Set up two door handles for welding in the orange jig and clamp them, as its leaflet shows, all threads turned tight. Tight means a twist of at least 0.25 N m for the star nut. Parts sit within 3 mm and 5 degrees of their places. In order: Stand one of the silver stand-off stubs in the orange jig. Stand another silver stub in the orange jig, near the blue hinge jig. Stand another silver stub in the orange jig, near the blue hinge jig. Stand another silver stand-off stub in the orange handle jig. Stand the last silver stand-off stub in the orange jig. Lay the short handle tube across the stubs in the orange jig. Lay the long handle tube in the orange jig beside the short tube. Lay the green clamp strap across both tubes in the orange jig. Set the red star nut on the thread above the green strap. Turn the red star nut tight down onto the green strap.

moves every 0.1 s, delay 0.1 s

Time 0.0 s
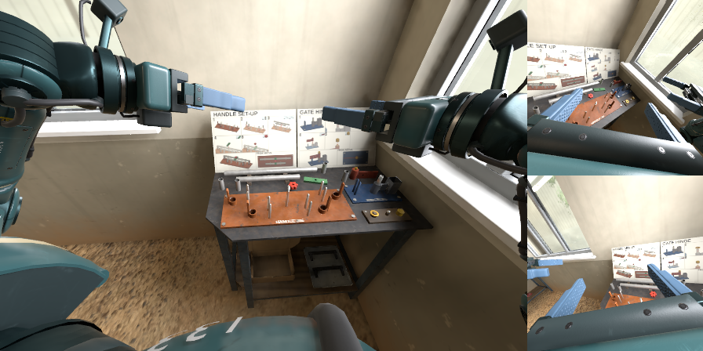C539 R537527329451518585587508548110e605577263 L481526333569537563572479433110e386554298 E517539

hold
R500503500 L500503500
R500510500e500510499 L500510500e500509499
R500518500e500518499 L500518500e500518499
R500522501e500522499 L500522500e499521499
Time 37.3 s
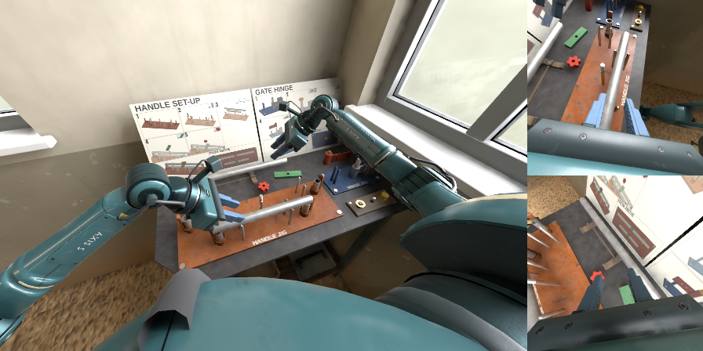C545 R505600377437578506502493600043e583575315 L483597316559576527538504408033e395581257 E480545

R454520505505486499500 L461471479499496500500
R454520505505487499500 L460471479498496500500
R456519505504488499500 L460471480498497500500
R461517504504489500500 L460470480499497500500
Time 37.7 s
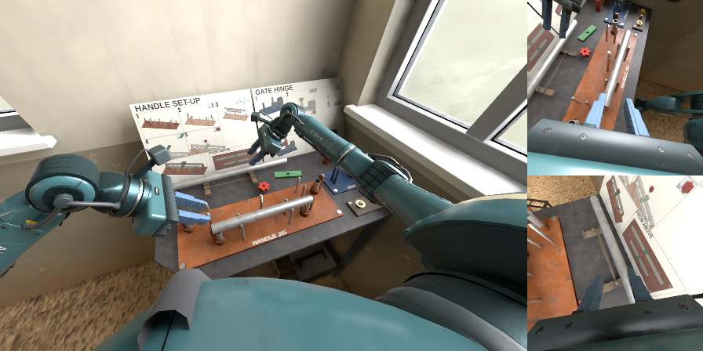C545 R485609379438578498480487597043e564575321 L465584307557576529543502410033e382573246 E480545

R473511503503492500500 L462472480499496499500
R484507502502495500500 L465474481499497499500
R492503501 L472479486499498500500
R496502501501499500500 L481486491499498500500
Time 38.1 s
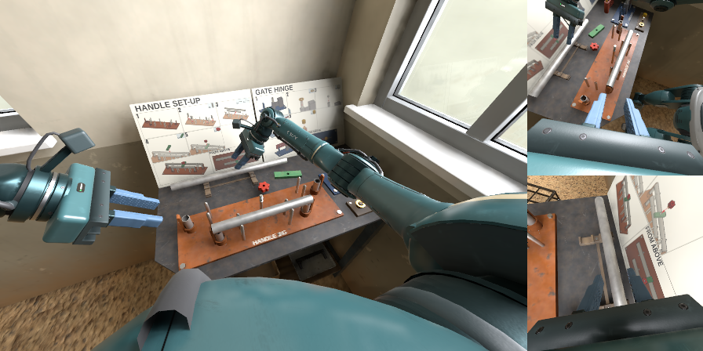C545 R472615380439579493467483593043e550573324 L448572299556576532548501412033e373564232 E480545

L491493496
hold
L499500500
hold
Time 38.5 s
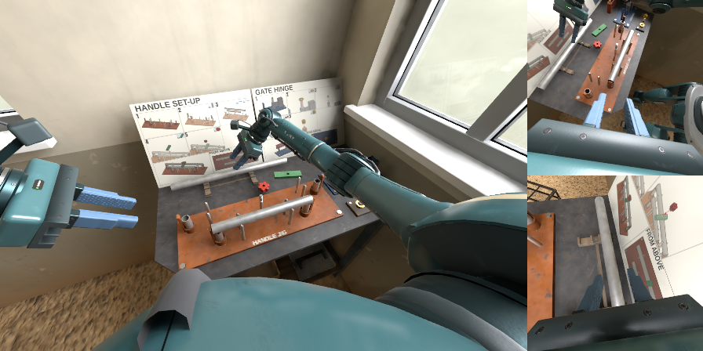C545 R471615381439579493466482593043e548573324 L443568296556576532550500413033e371561227 E480545

L500500500
hold
R500501499
R500509498
R499518497
R499523497500499500500
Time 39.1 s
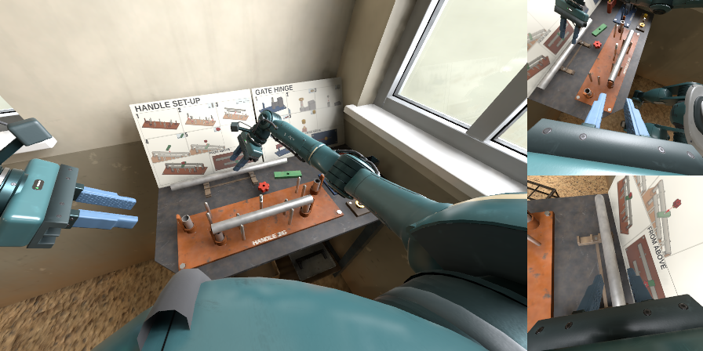C545 R471618380439579493466482593043e549573323 L443568296556576532550500413033e371561227 E480545

R498523498
R499521500
R500516502
R500509502
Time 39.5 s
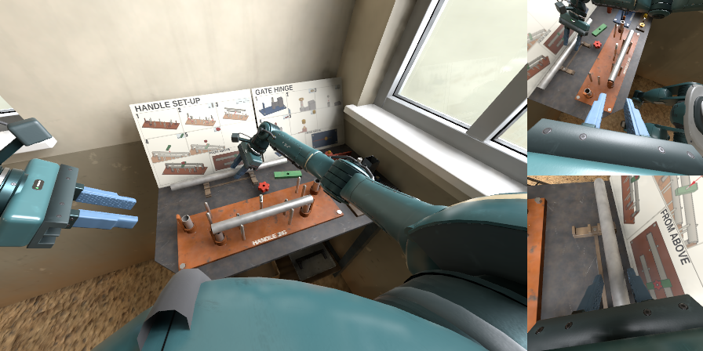C545 R470627379439579492466482592043e546576322 L443568296556576532550500413033e371561227 E480545

hold
hold
R500500500500500500460
R500500500500500500460
R500500500500500500461
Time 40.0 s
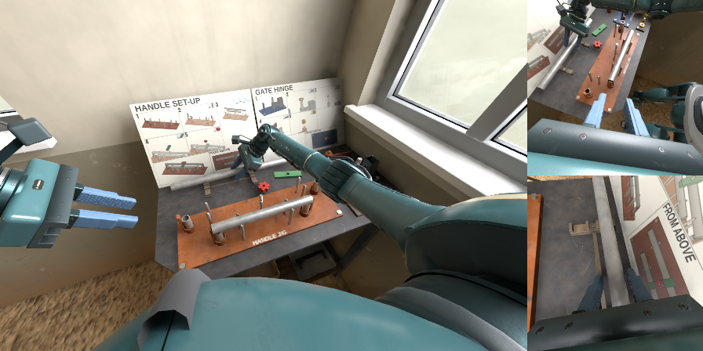C545 R470628380439579492466482592039e545576322 L443568296556576532550500413033e371561227 E480545

hold
hold
hold
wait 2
R501490498
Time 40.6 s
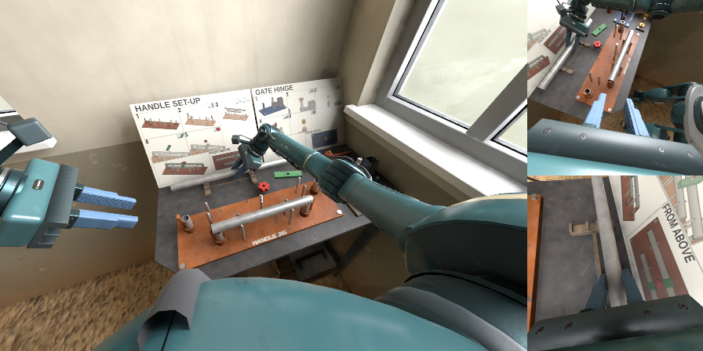C545 R470628380439579492466482592027e545576322 L443568296556576532550500413033e371561227 E480545

R503478495499500499500e511501500
R506462488
R510453481498500501500
R514453476497500501500
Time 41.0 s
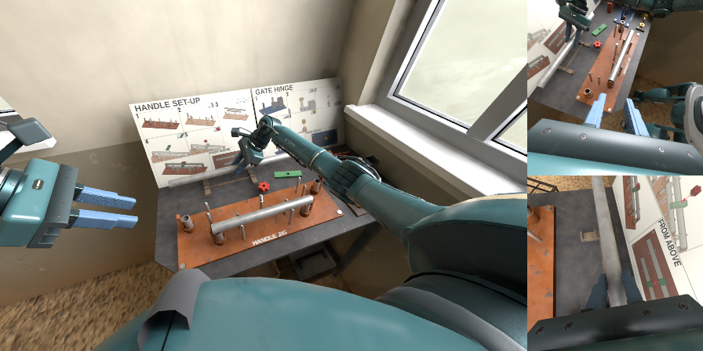C545 R472618376440580492466483593027e550576322 L443568296556576532550500413033e371561227 E480545

R516456472497499500500
R519464467497499500500
R521473463496500500500
R524489459495500500500
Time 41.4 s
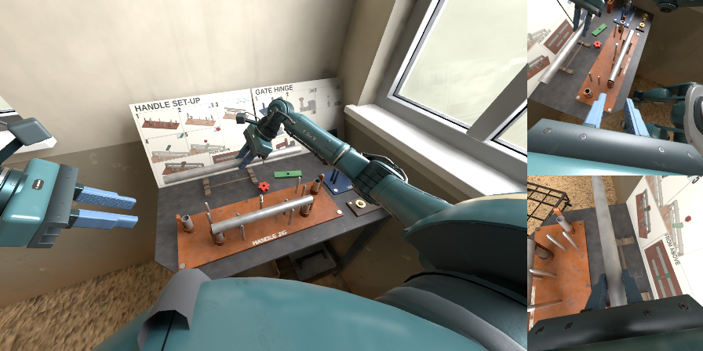C545 R480601364441580489466487593027e565576321 L443568296556576532550500413033e371561227 E480545

R526500456496499499500e535512481
R526508457496499499500
R523511462496500499500
R516509473
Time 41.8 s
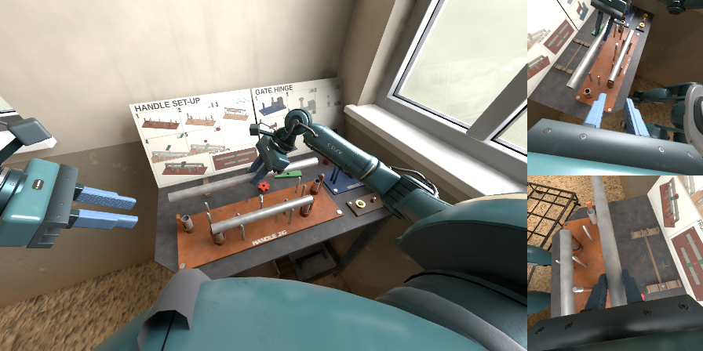C545 R491602346442580485466493594027e580580313 L443568296556576532550500413033e371561227 E480545

R509505484498499500500
R505502492
R503501496
hold
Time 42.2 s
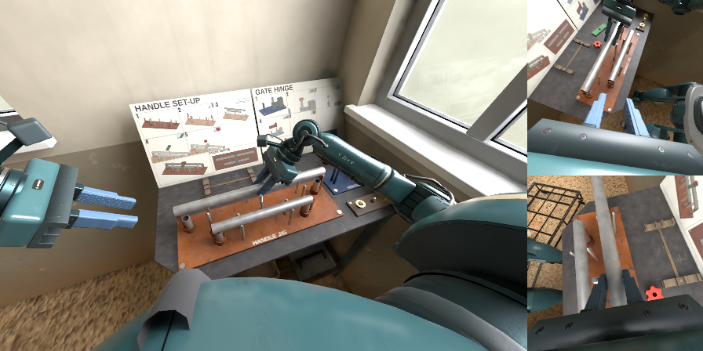C545 R495605339443580483466496594027e587581308 L443568296556576532550500413033e371561227 E480545

hold
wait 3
R500503502
R501507504499500501500
R501509503
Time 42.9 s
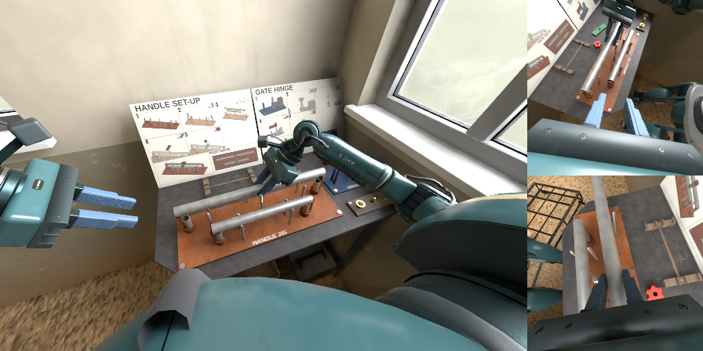C545 R495606339443580483466496594027e587581308 L443568296556576532550500413033e371561227 E480545

R501508501500501501500
R500508500
R500508500
R500508500
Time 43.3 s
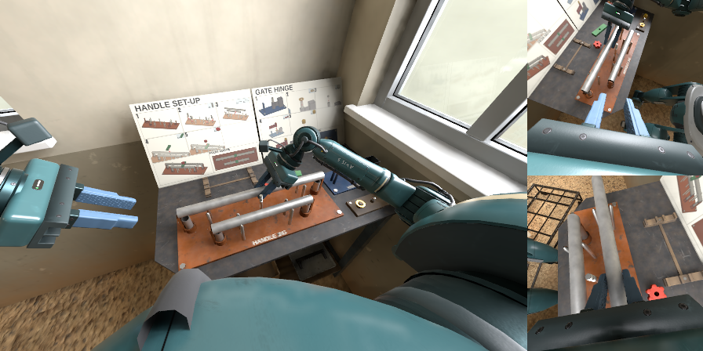C545 R495610340442579483467496594027e587583307 L443568296556576532550500413033e371561227 E480545

R500507500
R500504500
hold
hold
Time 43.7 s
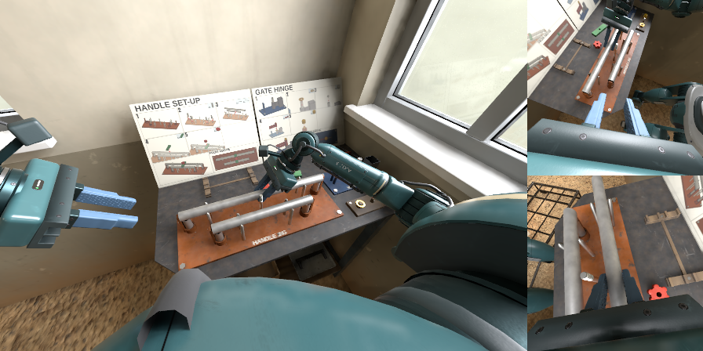C545 R495613340442580483466496594027e587584306 L443568296556576532550500413033e371561227 E480545

R500501500500500500510
R500501500500500500506
hold
hold
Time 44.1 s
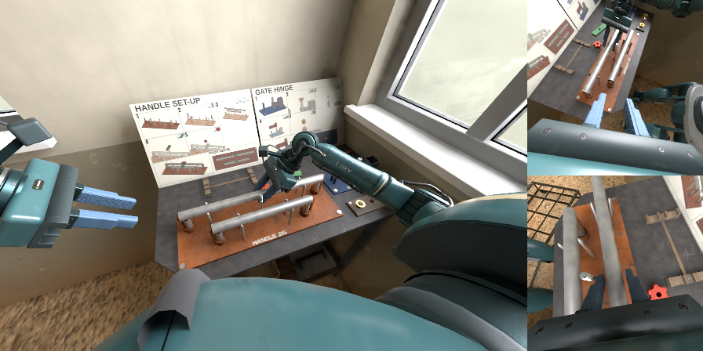C545 R495613340442580483466496594033e587584306 L443568296556576532550500413033e371561227 E480545

hold
hold
R505492501
R511483504500500500523
R517476511500501500500
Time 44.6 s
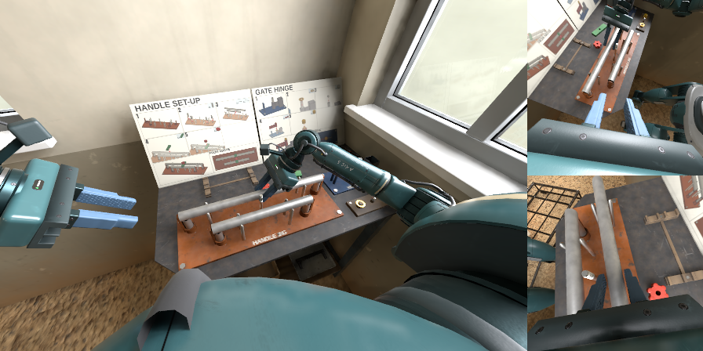C545 R497611340442580483466496594033e588583306 L443568296556576532550500413033e371561227 E480545

R521474519500503500500
R524476527499505499500
R525479534499507499500
R526486538499507499500
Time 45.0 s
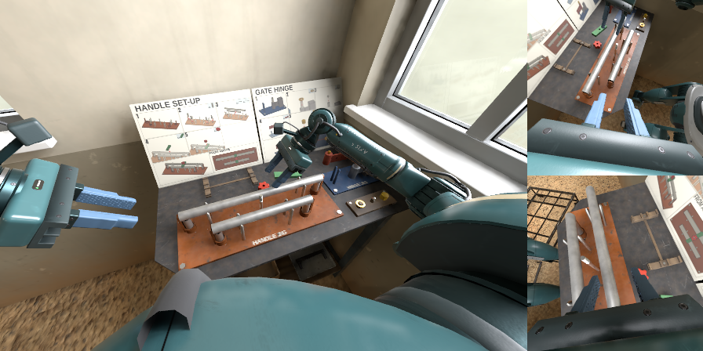C545 R506601350442580485472497596056e592577308 L443568296556576532550500413033e371561227 E480545

R527494538499507499500
R527504538499508499500
R526513536499507499500
R523523533500506499500
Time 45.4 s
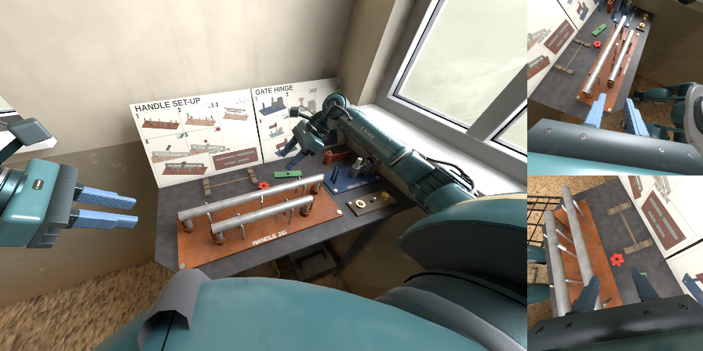C545 R519601368441580491483499599056e591572311 L443568296556576532550500413033e371561227 E480545

R521531530500506499500
R517533524500505499500
R514530520500504499500
R509521513500503500500
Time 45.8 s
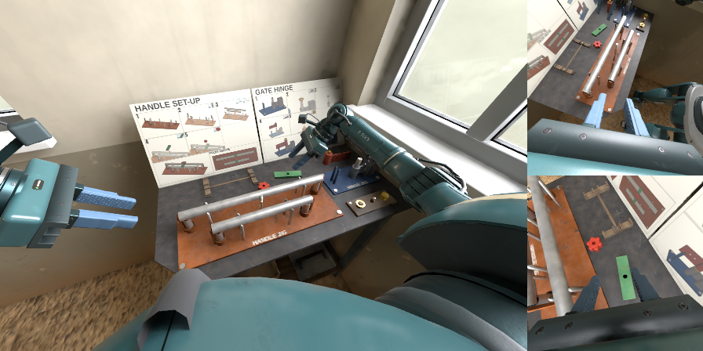C545 R527614379442581494490500600056e588574313 L443568296556576532550500413033e371561227 E480545

R505512508500502500500
R503506504
hold
R500501500
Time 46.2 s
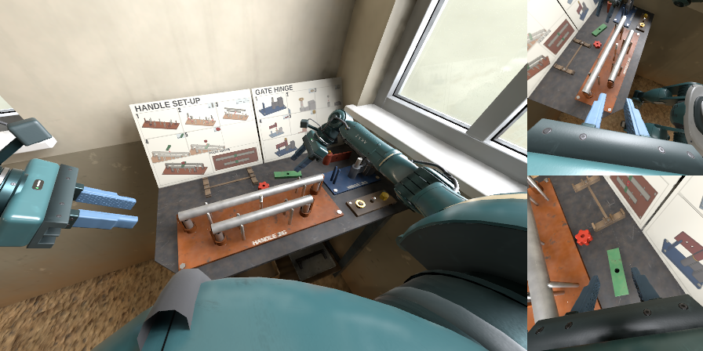C545 R529618381441581495492500600056e586575313 L443568296556576532550500413033e371561227 E480545

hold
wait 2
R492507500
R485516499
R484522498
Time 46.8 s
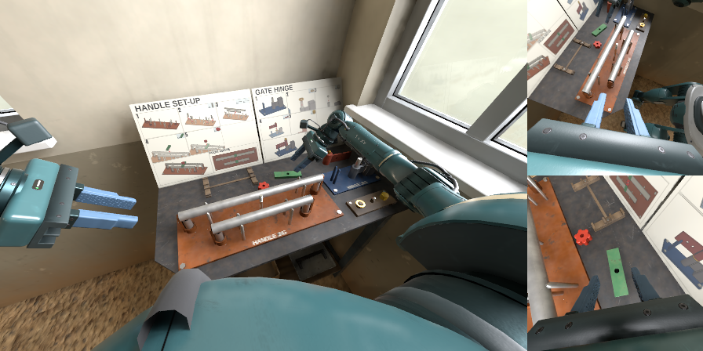C545 R526620381441581495492500600056e584576314 L443568296556576532550500413033e371561227 E480545

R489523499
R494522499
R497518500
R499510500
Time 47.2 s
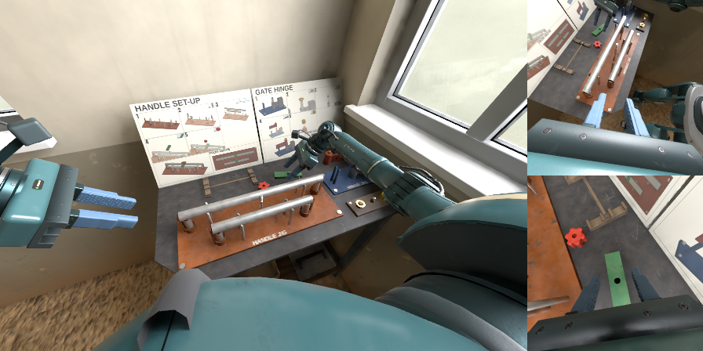C545 R522629381441581495492501600056e581579313 L443568296556576532550500413033e371561227 E480545

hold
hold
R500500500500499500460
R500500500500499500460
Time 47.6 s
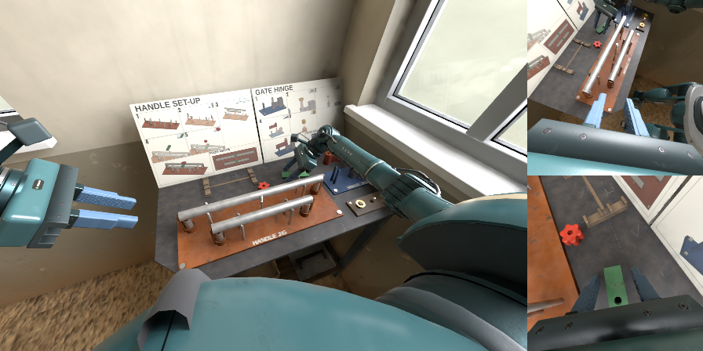C545 R522631381441581495492500600056e581579313 L443568296556576532550500413033e371561227 E480545

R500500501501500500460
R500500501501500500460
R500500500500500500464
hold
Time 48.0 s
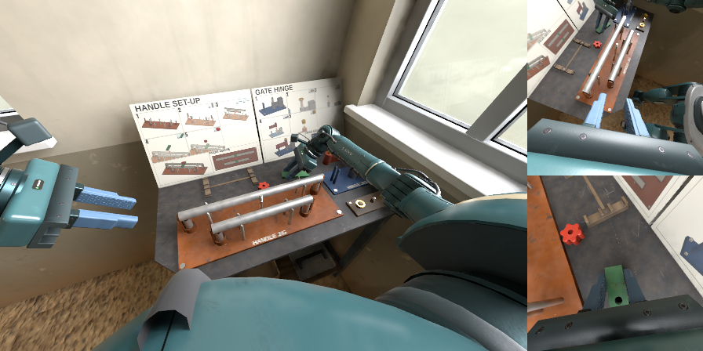C545 R522631381441581495491500600030e580579313 L443568296556576532550500413033e371561227 E480545

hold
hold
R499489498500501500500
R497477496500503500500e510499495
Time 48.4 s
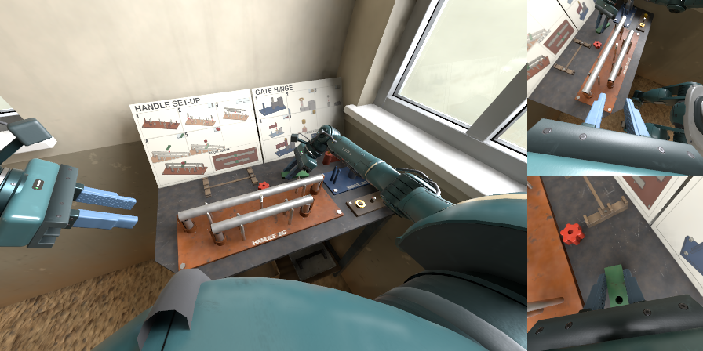C545 R522630380441581495492501600030e581579313 L443568296556576532550500413033e371561227 E480545

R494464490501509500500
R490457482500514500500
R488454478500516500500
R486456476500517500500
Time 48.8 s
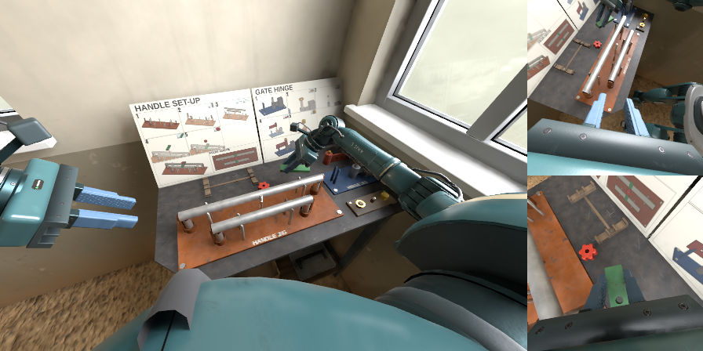C545 R519615375442581505507500600030e589578309 L443567296556576532550500413033e371561227 E480545

R486465476499518501500
R487473476499519501500
R487480476499518501500
R487484476500518500500e503503495
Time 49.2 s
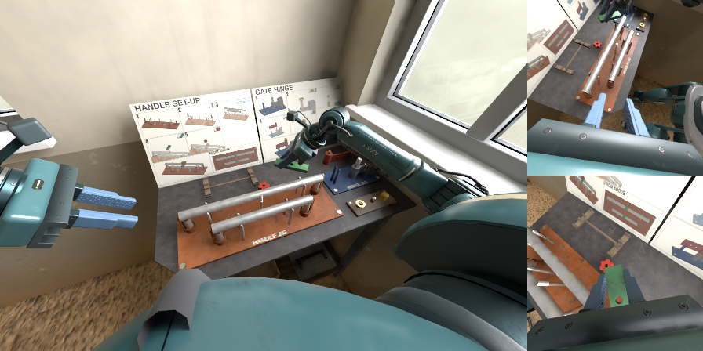C545 R513601365445581521535500594030e597575305 L443568296556576532550500413033e371561227 E480545

R487490476500518500500
R487494476500519500500
R488497476499519500500
R488499475499519500500
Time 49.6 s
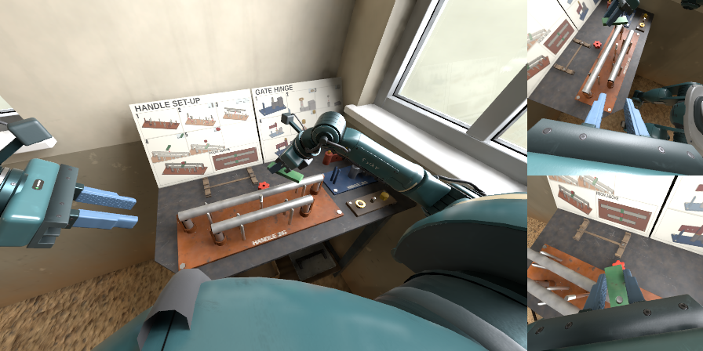C545 R508597355453581536560499580030e597577303 L443568296556576532550500413033e371561227 E480545

R488500475499518500500
R488500476500518500500
R489500476500519500500
R489501476499519500500
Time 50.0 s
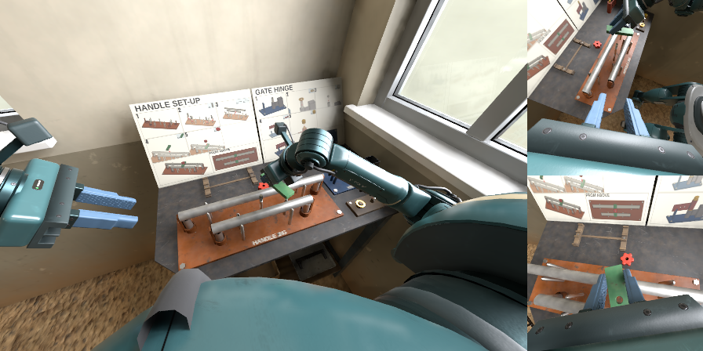C545 R502597343466581548582500558030e588585305 L443568296556576532550500413033e371561227 E480545

R489501477499518500500e470511508
R490501479500516500500e474505510
R493501484500511500500e481501509
R496501490500507500500e489499507
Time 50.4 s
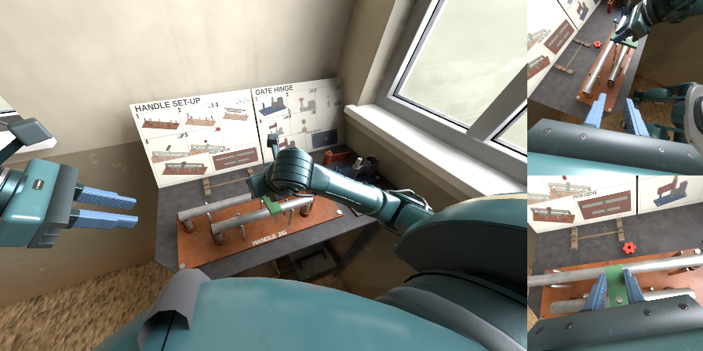C545 R498597335477581554592500539030e579588307 L443568296556576532550500413033e371561227 E480545

R498501495e496496505
R499501497499502500500e500495505
hold
hold
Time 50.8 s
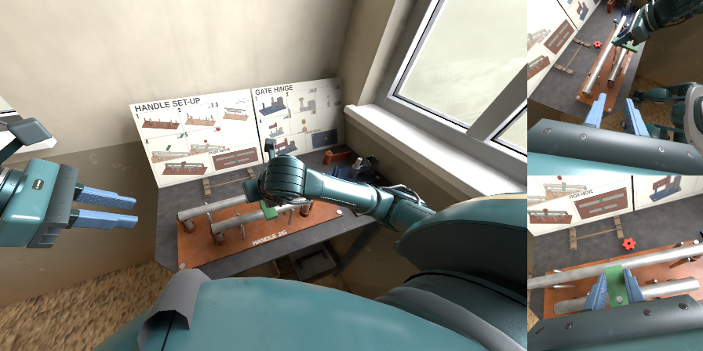C545 R497598333480581555594500533030e576586310 L443568296556576532550500413033e371561227 E480545

hold
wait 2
R499500506e502493505
R497500513e504486510
R496499516e504483512
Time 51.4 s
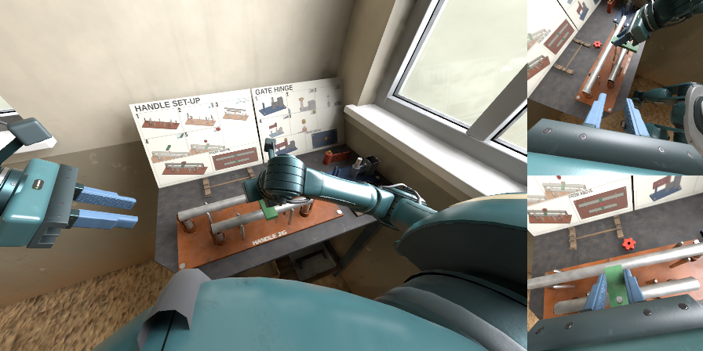C545 R497598334480581555594500534030e576585311 L443568296556576532550500413033e371561227 E480545

R496499515e503484510
R497498512e502486508
R498498508e502489506
R499499504e502492505
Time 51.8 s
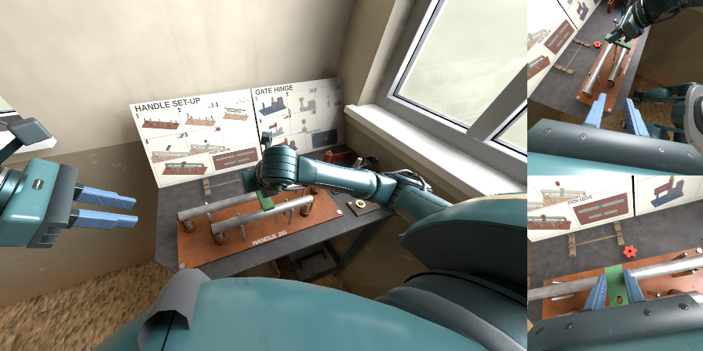C545 R495598340480581555594500534030e577579315 L443568296556576532550500413033e371561227 E480545

R499499502e502493504
Re501496502
hold
hold
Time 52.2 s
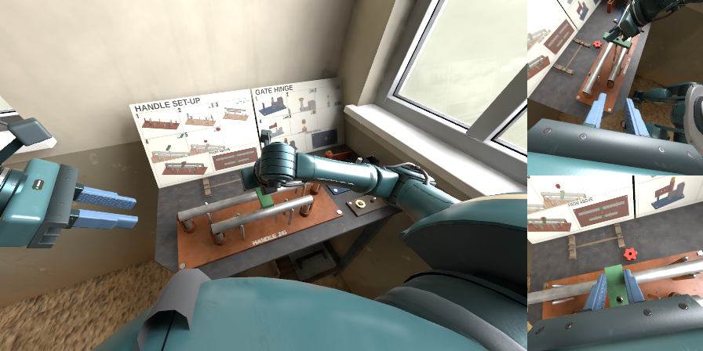C545 R495598341480581555594500534030e578576317 L443568296556576532550500413033e371561227 E480545

hold
R500502498501500500500
R499504497501501500500
R499505498
R500505499500500500500
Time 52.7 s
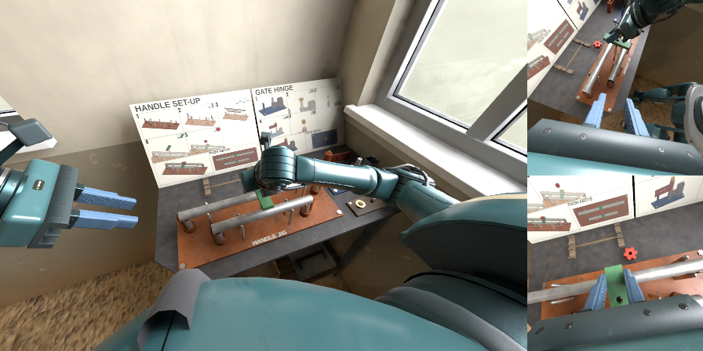C545 R495599341480580556594500533030e578577316 L443568296556576532550500413033e371561227 E480545

R500505499
R500506499
R500508500
R500510500
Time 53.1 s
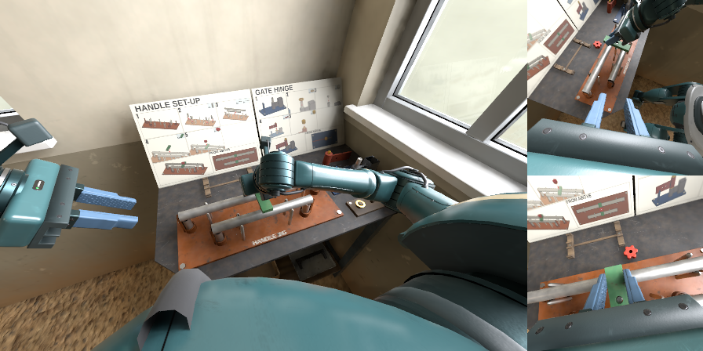C545 R495602340480580556594500533030e578578315 L443568296556576532550500413033e371561227 E480545

R500510500
R500508499
R500504499
R501501500
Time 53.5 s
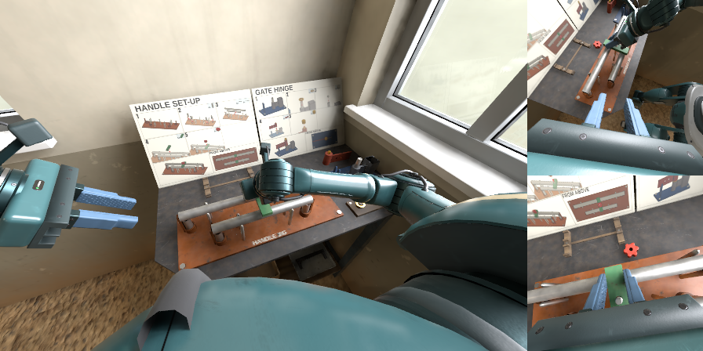C545 R495606341480580556594500533030e579579314 L443568296556576532550500413033e371561227 E480545

hold
hold
R500501500501500500514
hold
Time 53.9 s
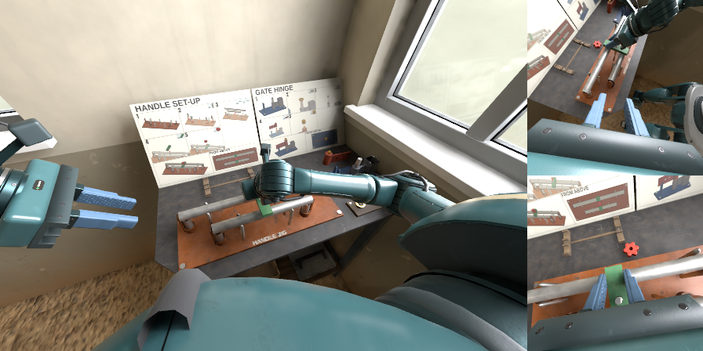C545 R495606341480580556594500533030e579579314 L443568296556576532550500413033e371561227 E480545

hold
hold
hold
hold
R500489500
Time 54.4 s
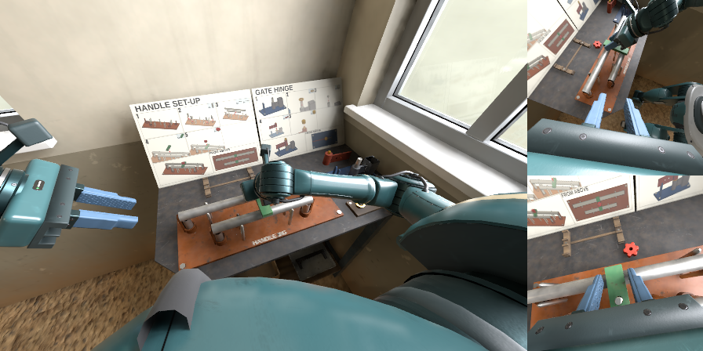C545 R495606341480580557594500533044e579579314 L443568296556576532550500413033e371561227 E480545

R500480501499501500510
R501480505497503499500e493486512
R502486510495507498500e493481515
R504493515493511498500e492480514
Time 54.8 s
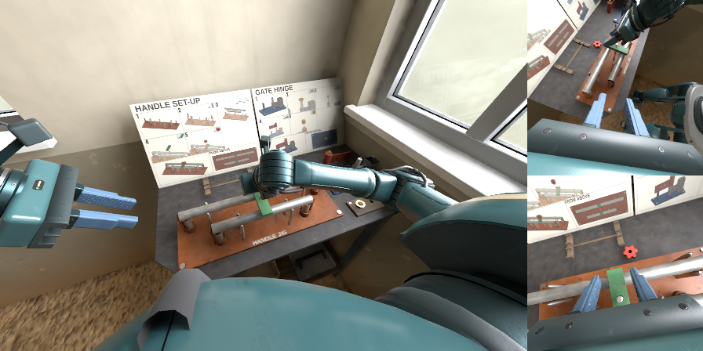C545 R495600342482581555595500531054e578576317 L443568296556576532550500413033e371561227 E480545

R505499518491513498500e492484511
R505503520489514498500e491489509
R505507521489514499500e491491507
R505513521489514500500e493491506
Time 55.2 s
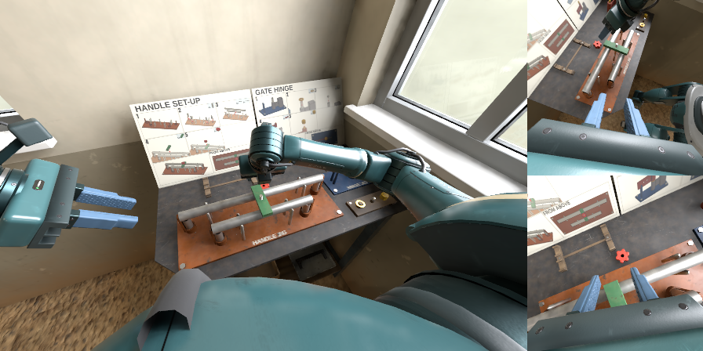C545 R497600350495589545599500511054e573568323 L443568296556576532550500413033e371561227 E480545

R505518520489514500500
R505524519490514500500
R503527517491513501500
R502523512493509501500
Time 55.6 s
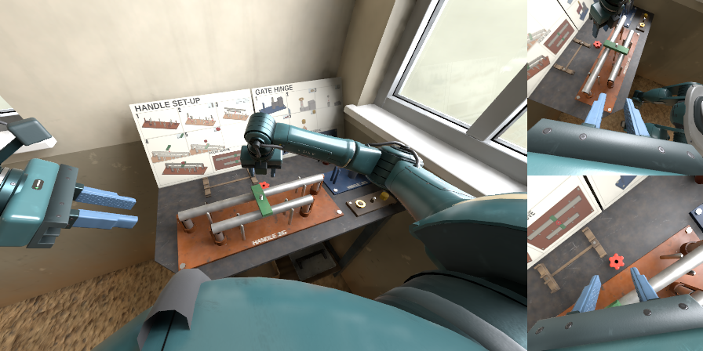C545 R499609359503595530599500490054e569569323 L443567296556576532550500413033e371561227 E480545

R502515507496505501500
R501508504
R500504502500501500500
hold
